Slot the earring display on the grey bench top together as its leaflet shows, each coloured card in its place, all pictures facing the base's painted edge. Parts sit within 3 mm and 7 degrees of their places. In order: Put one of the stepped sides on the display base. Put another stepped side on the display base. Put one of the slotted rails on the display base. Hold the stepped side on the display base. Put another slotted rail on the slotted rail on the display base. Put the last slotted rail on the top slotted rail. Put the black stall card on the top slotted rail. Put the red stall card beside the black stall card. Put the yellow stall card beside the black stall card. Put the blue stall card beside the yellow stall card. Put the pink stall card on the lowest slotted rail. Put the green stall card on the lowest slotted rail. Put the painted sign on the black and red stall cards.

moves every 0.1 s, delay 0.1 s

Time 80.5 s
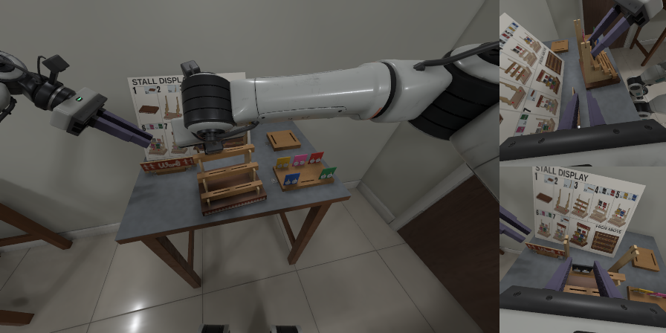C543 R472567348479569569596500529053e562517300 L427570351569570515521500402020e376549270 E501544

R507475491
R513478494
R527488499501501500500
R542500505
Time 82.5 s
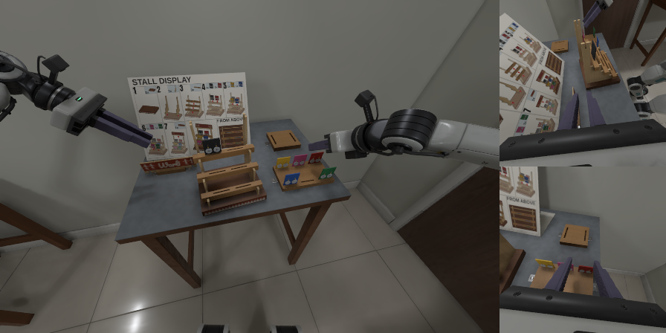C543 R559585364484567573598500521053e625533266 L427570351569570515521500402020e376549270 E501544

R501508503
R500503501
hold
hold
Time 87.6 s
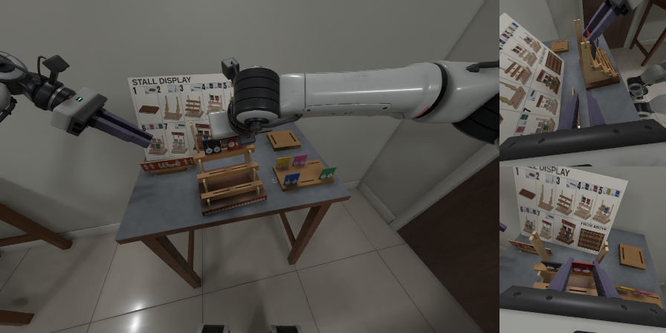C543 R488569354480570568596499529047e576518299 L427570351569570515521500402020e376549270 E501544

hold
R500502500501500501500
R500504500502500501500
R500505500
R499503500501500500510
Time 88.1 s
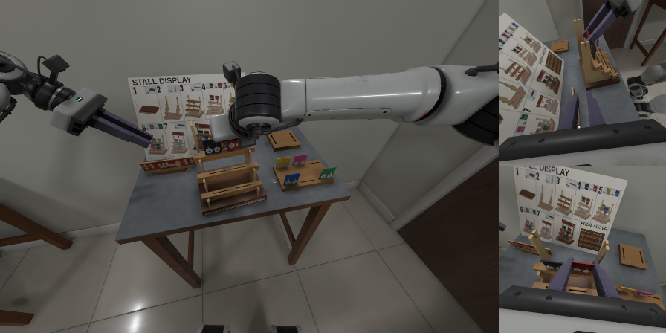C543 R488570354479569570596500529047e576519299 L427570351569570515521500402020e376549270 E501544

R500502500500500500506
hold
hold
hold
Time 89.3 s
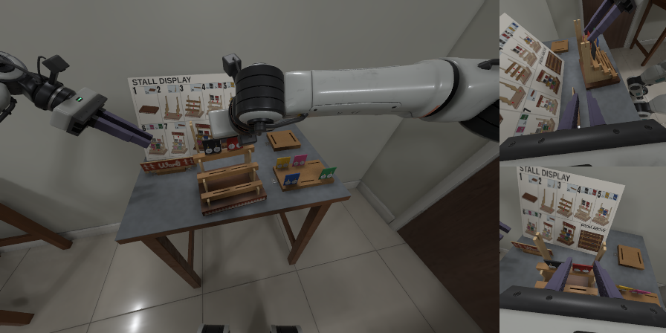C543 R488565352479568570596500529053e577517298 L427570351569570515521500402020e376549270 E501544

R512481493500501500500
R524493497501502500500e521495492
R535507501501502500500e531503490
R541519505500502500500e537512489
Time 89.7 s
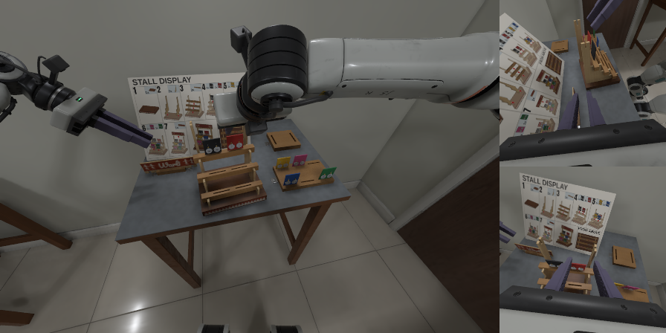C543 R494558349480568571596500528053e583513295 L427570351570570515521500402020e376549270 E501544

R543525507500502500500e538516487
R545527508501502500500
R544527509501503500500
R541529510501503500500
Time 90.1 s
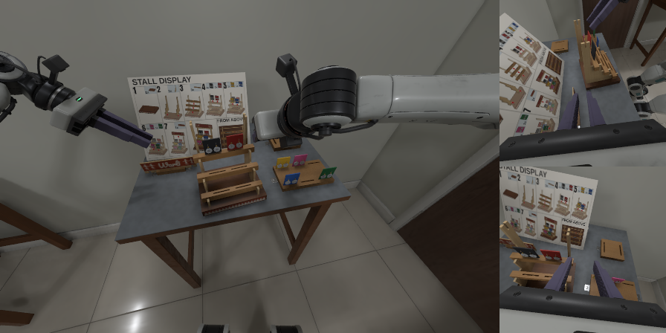C543 R513568352481567572597500525053e599520289 L427570351570570515521500402020e376549270 E501544

R536533511501502500500
R525534512501502500500
R514533512500502500500e505515498
R505525510e499510502
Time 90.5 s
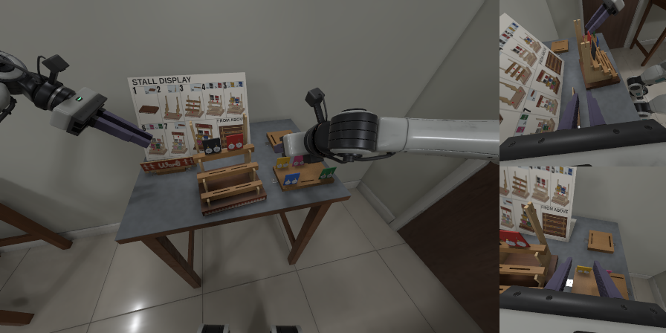C543 R528582356484566573598500522053e610529283 L427570351569570515521500402020e376549270 E501544

R501516506500501500500e497506503
R500508502
R499502501
hold
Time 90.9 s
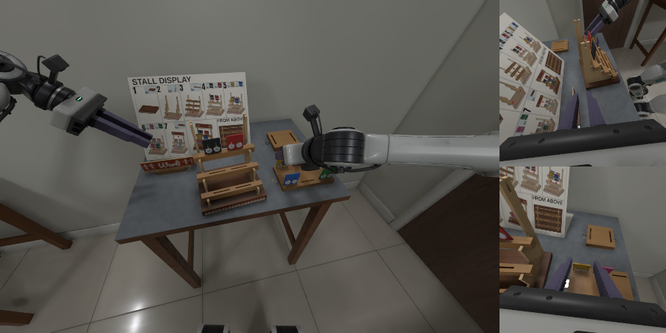C543 R530589359485566573598500520053e609532284 L427570351569570515521500402020e376549270 E501544

hold
R500507503
R499516507501500500500
R498521508
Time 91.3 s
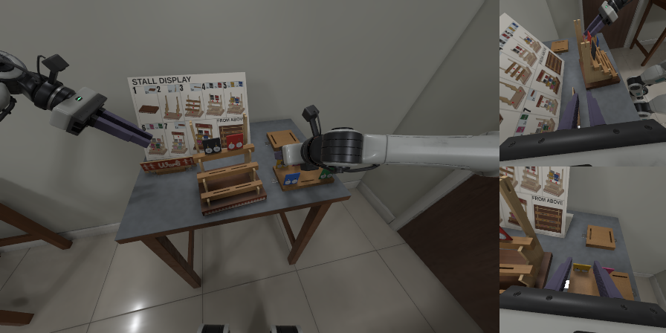C543 R529591360485566573598500520053e609533285 L427570351569570515521500402020e376549271 E501544

R499521508
R499517506
R499511504
R500505502
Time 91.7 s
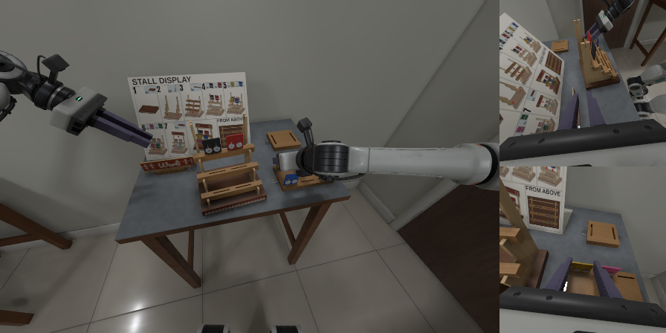C543 R529599363485566574598500520053e607538286 L427570351569570515521500402020e376549270 E501544

hold
hold
R500500500500500500483
hold
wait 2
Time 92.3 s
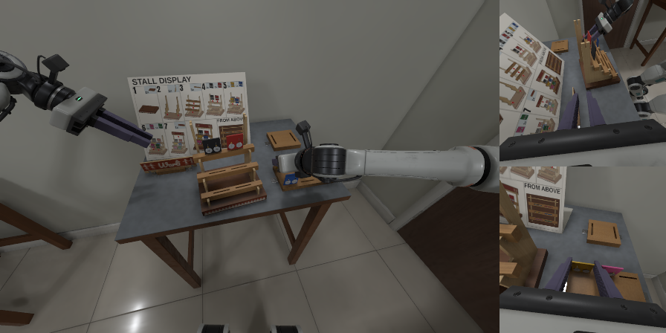C543 R529600364485565574598500520053e607539286 L427570351569570515521500402020e376549270 E501544

hold
hold
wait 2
R500491499
R500481498e501487500
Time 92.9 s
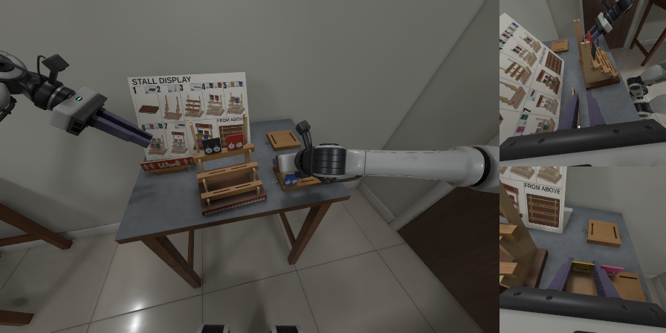C543 R529600364485565574598500521047e607539286 L427570351569570515521500402020e376549270 E501544

R497468496499499499500e501478499
R492460493e499475500
R484459487499498500500
R475462482499498500500
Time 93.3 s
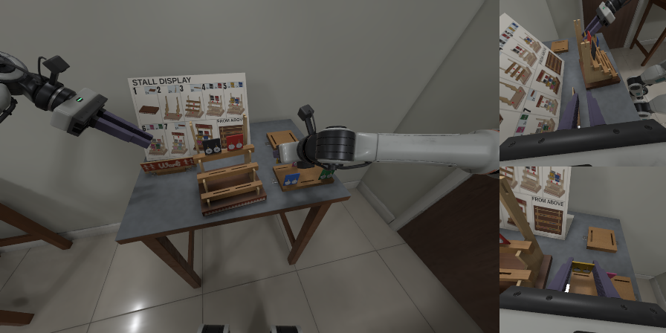C543 R527588362484566573598499521047e607532286 L427570351569570515521500402020e376549270 E501544

R468470477
R462478474499498500500
R459483475499498500500e469484515
R457487477499498500500e462484516
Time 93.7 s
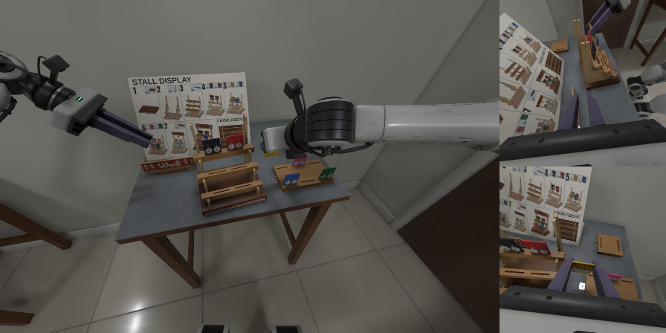C543 R514574352482567572597500524047e600524290 L427570351569570515521500402020e376549270 E501544

R454490479499498499500e458487516
R452493482499498500500e455492515
R451498486499498500500e453496513
R452503489499498500500e454498510
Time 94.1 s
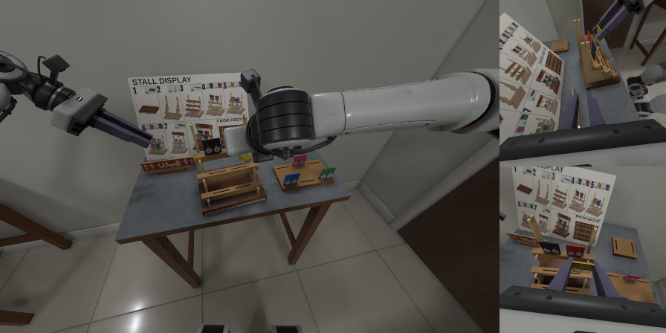C543 R494570343481568571596499527047e582518297 L427570351569570515521500402020e376549270 E501544

R459510492
R470516495500498501500
R484517497
R494514498
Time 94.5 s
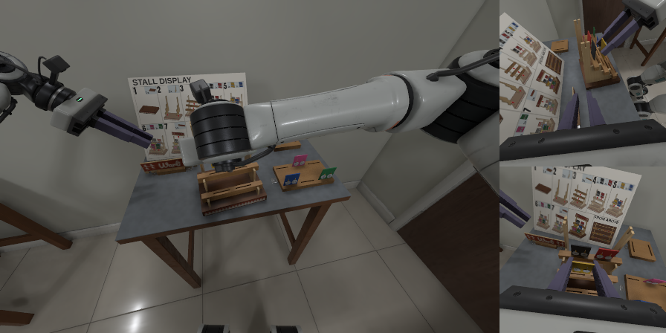C543 R475575339479569569596499529047e563521301 L427570351569570515521500402020e376549270 E501544

R499508499
R500503500499500500500
hold
hold
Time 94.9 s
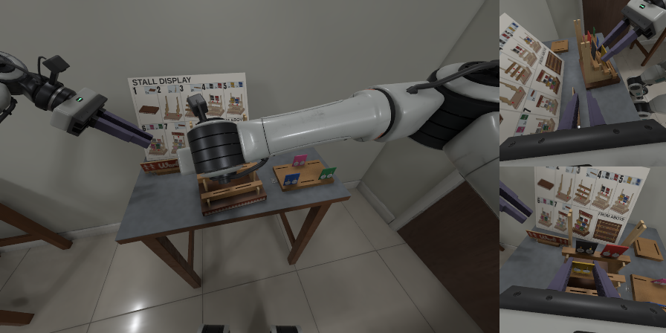C543 R475578339479569569596500529047e563522301 L427570351569570515521500402020e376549270 E501544

hold
R501501501500500499500
R501503501
R500505500
hold
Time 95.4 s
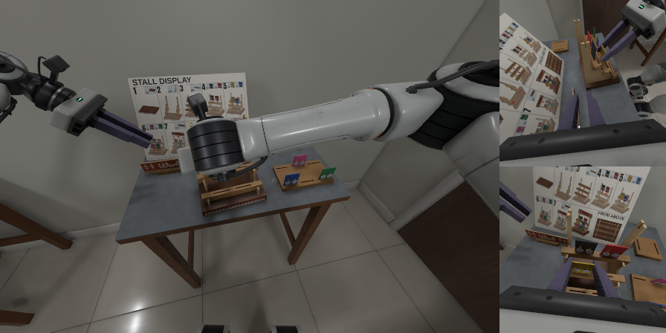C543 R475578339479570569596499529047e563522301 L427570351569570515521500402020e376549270 E501544

hold
hold
R500502500501500501500
R500504500502500501500
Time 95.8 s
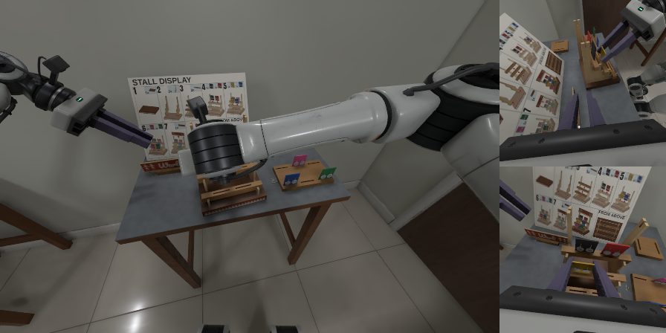C543 R475580339479569569596499529047e563523301 L427570351569570515521500402020e376549270 E501544

R500505500
R500503500501500500510
R500502500500500500506
R500501500500500500500
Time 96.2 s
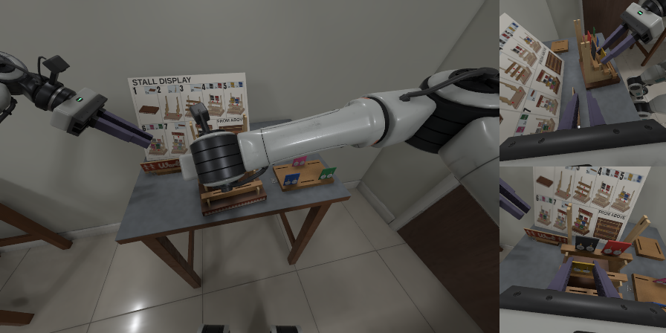C543 R475581339479568570596499529047e563524302 L427570351569570515521500402020e376549270 E501544

hold
hold
hold
hold
